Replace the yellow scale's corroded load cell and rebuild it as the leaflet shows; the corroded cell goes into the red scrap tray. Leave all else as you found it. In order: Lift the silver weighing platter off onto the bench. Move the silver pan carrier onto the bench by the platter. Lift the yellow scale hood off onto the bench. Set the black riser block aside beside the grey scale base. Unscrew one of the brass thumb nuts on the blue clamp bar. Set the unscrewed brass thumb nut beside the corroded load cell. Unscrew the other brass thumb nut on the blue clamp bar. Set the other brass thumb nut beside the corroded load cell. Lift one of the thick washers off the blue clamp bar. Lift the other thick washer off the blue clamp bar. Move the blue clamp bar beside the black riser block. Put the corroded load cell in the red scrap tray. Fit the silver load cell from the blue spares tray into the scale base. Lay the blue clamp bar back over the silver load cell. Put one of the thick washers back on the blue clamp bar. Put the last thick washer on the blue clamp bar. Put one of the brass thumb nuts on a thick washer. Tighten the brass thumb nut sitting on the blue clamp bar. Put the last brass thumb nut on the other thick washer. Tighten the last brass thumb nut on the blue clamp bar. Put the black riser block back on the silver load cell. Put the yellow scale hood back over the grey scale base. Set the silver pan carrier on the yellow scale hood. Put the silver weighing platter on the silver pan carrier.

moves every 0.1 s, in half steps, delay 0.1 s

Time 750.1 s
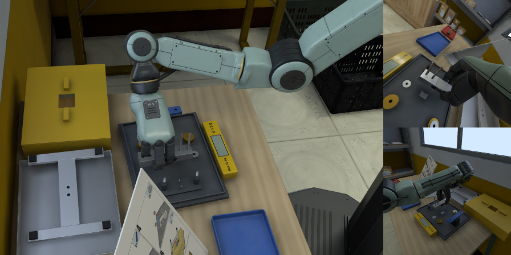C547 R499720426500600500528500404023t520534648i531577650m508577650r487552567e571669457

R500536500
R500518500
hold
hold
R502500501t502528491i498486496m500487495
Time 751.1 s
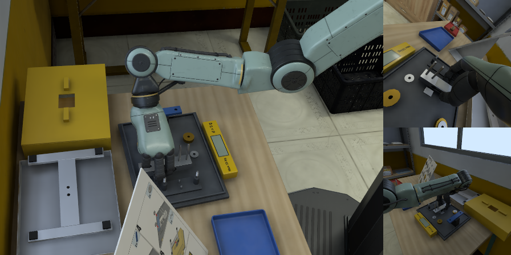C547 R499727426500600500528500404028t519532649i531579650m508579650r487552567e571669457

Rt500498500i500503500m500503500
Rt500496500i500505500m500505499r500498504
Rm500506499r500498506
Rt500499500m501505499r500499506
R502496500i499500500m501505500r500499507
R502480500r500499506
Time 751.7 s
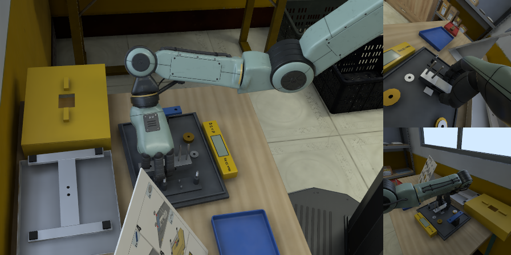C547 R498727426500600500528500404036t519528648i531584650m508584649r487550573e571669457

R502464500i500499500r500498505
R502460500m500500501r500499503
R500468500m500497501
R500482498
hold
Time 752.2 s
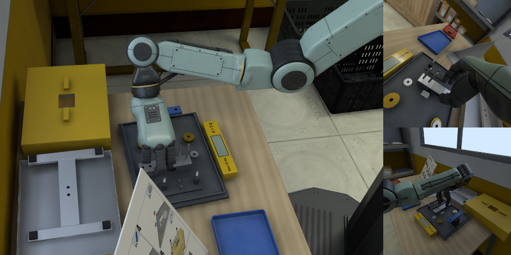C547 R499718426499600500528500404036t519529648i531583650m508585650r487548579e571669457

R500500500m500499500
hold
hold
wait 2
Re502496500
R500500500e502488500
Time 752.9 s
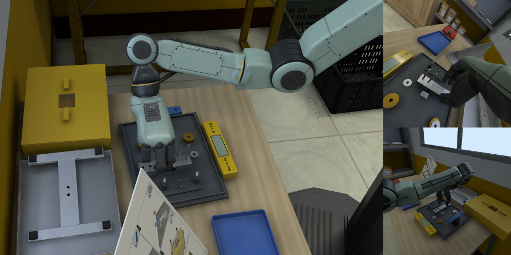C547 R499718426500600500528500404035t519529648i531583650m508584650r487548580e571668457

Re502482500
R500502500e504476499
Re504472499
Re504468499
Re502464500
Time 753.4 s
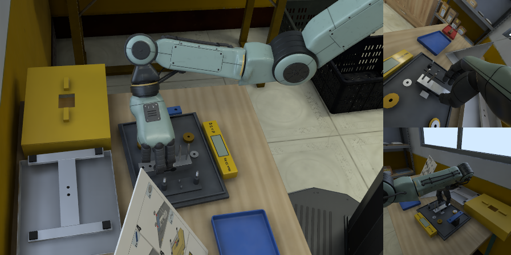C547 R498718426500600500528500404035t519529648i531583650m508584650r487548580e571661457

Re502462500
Re500462500
Re500462500
Re500462500
Re498462500
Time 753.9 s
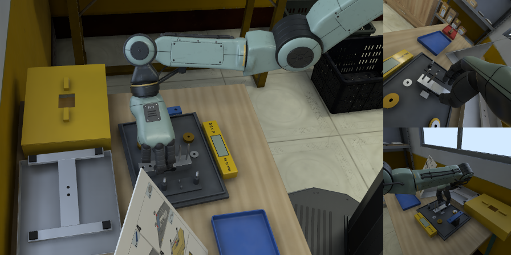C547 R499718426500600500528500404035t519529648i531583650m508584650r487548580e570650457

R500498500e498460499
Re496458499
Re496462499
Re498472499
R500498500
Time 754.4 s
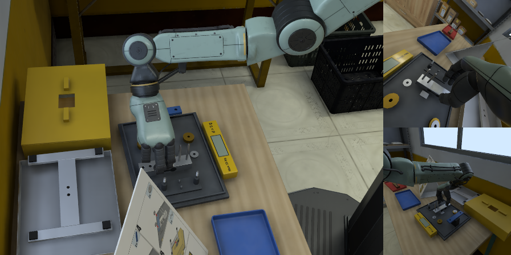C547 R499718426500600500528500404035t519529648i531583650m508584650r487548580e568639456

Re502492500
hold
hold
hold
hold
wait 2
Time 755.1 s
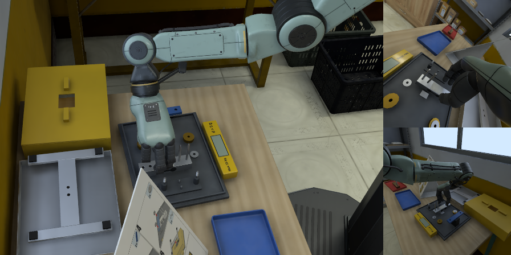C547 R499718425499600500528500404035t519529648i531583650m508584650r487548580e568638456

R500484500500512500500t500498500i500502500m500502500
R500470500500526500500
R502470501500532500500
R502478501500534500500
R500486500500536500500
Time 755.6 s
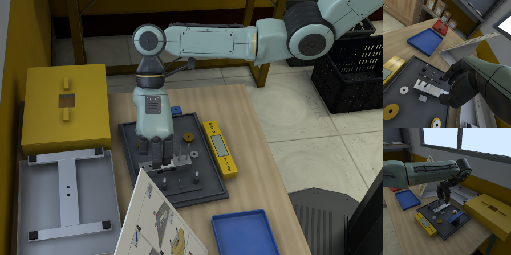C547 R499712426500600501506501400039t519527648i531585650m508585650r487548580e577646458

R500490498500538500500
R500490500500538500500
R502490500500536500500
R500492500500536502500
R500494500500536502500
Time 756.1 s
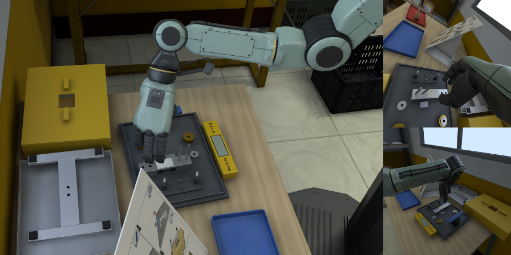C547 R499709426500600501470501405039t519527648i531585650m508586650r487548580e589653458

R500494500500536500500
R500494500500536500500
R500494500498536500500
R502494500500536502500
R502496500500536502500
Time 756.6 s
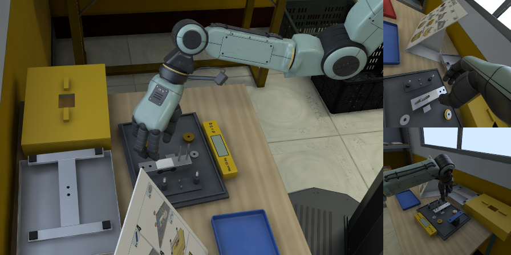C547 R499708426500600501438500421039t519527648i531585650m508586650r487548580e599657457

R500496500500536500500
R500496500500536500500
R500496500500536500500
R500496500500536502500
R500498500500536502500
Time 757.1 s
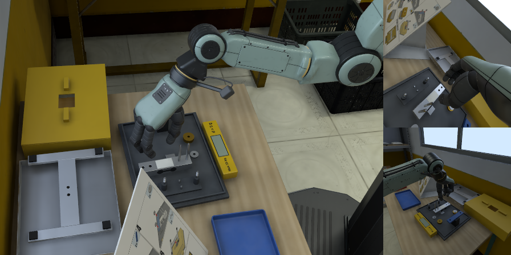C547 R499707426500600500415500448039t519527648i531585650m508586650r487548580e607660455

R500498500500536500500
R500498500502536500500
R500496498502536500500
R500496500500536500500
R502498500500536502500
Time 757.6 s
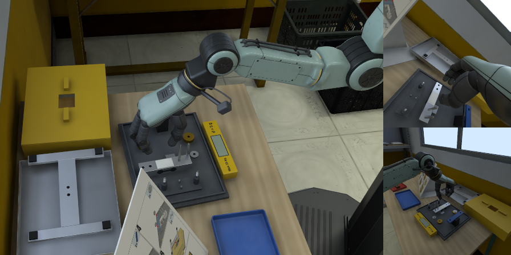C547 R499706426501600500402501481039t519527648i531585650m508586650r487548580e610661453

R502498500500536502500
R500498500500536500500
R500498500500536500500
R500498500502536500500
R500498498502536500500
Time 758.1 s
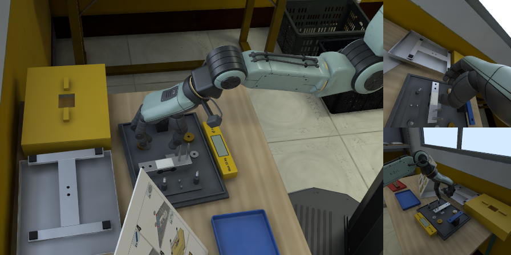C547 R499705426500600500401500516039t519527648i531585650m508586650r487548580e611661451

R500498498500536500500
R500500500500536500500
R500500500500536500500
R500498500500538500500
R500498500502536500500
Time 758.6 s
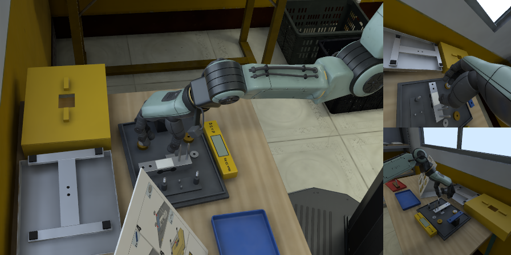C547 R499705426499600500414500550039t519527648i531585650m508586650r487548580e606659447

R500500500502536500500
R500500500500536500500
R500500500500536498500
R500500500500536498500
R500500500500536500500
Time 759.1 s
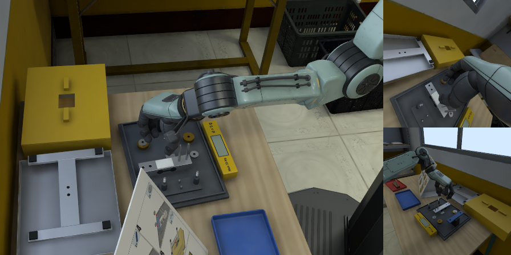C547 R499705426500600500437500577039t519527648i531585650m508586650r487548580e599656441

R500500500502536500500
R500500498502536500500
R500500500500534500500
R500500500500530498500
R500502500500522498500
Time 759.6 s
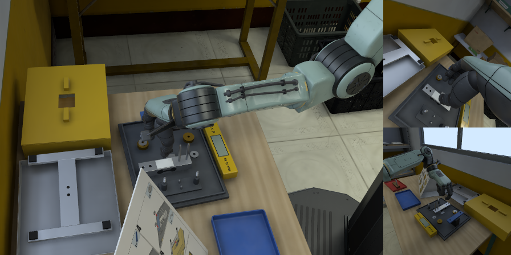C547 R499705426499600500466500594039t519527648i531585650m508586650r487548580e591651436

R500502500500516500500
hold
R500500500500502500500
hold
hold
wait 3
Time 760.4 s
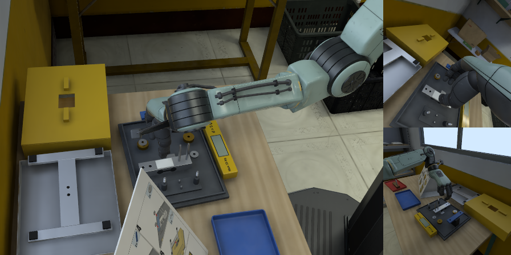C547 R499706426499600500473500596039t519527648i531585650m508586650r487548580e589650435

R498520500500500498500
R499540502500498498500
R499552502
R498558500
R500558500
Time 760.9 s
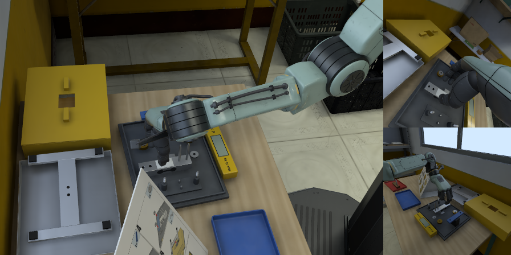C547 R498717426501600500472500596039t519527648i531585650m508586650r487548580e587649435

R500556500t500502500i500497500m500498500
R502544500t500505500i500493500m500494500
R502528500t500508500i500490500m500491500
R500512500t500510500i500493499m500489499
Rt500509500i500499499m500494499
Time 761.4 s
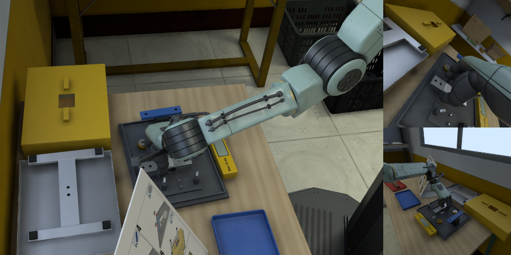C547 R498727426500600500472500596026t519532649i531578651m508578650r487548580e586648434

R500500500t501506498i499495498m500497498
Rt502520494i498488497m499491496r500500497
Rt504533487i497481494m499484492r500500496
Rt504536486i497480494m499482492
Rt504537485i497479493m499482492r500500497
Rr500500497
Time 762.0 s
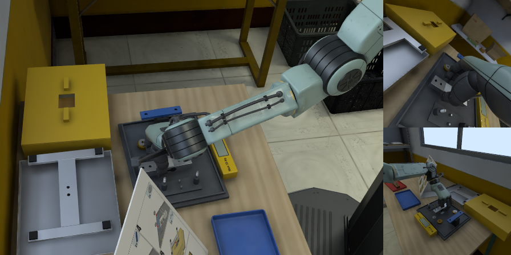C547 R498727426500600500472500596023t519534648i531576650m509577650r487548576e586648434

R500496500r500500497
R500478500t505536486r500501497
R500458500500498500500r500501497
R502448500500490500500
R506446499500480498500r500501497
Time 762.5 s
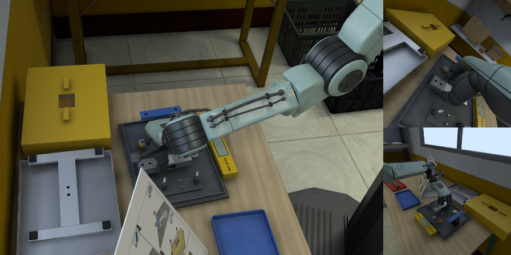C547 R498721426500600500470500595023t519534648i531576650m509577650r487549571e589650436

R508458498500472500500
R510474498500466500500
R509482496500464500500r500502498
R509486496500464500500
R509488496500464500500
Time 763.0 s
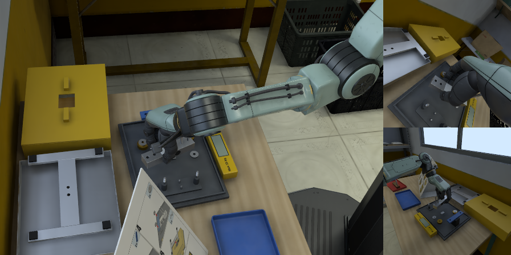C547 R500712425500600500443500582023t519534648i531576650m509577650r487551568e600656441

R509490496500464500500
R510490498500464500500
R510492498500466500500
R510492498500466500500
R510494498500464500500
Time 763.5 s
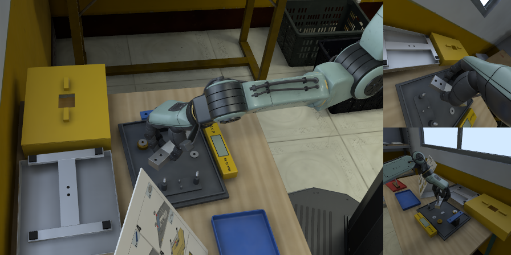C547 R503710424501600500419500558023t519534648i531576650m509577650r487552567e609660446

R510496498500464500500
R509496496498464500500
R509496496498464500500
R510496498500466500500
R510498498500466500500
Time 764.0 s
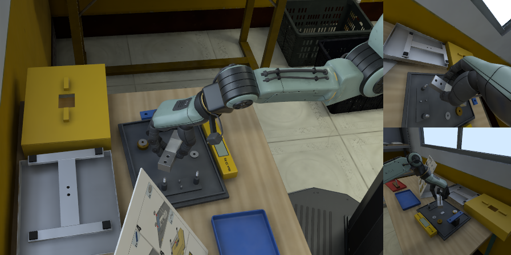C547 R506709423501600500403501526023t519534648i531576650m509577650r487552567e616662451

R509500496500464500500
R509500496500464500500
R510504498498464500500
R512508497498464500500
R510510498500466500500
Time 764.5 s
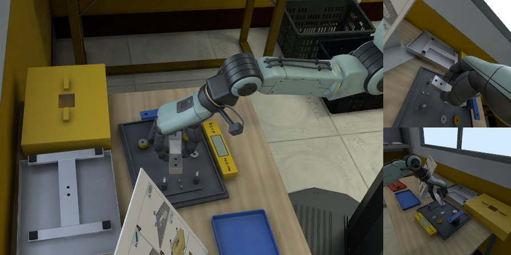C547 R508710422500600500400500491023t519534648i531576650m509577650r487552567e620663454

R508524498500474500500
R505540497500482500500
R504548499500490500500
R500544500
R500526502
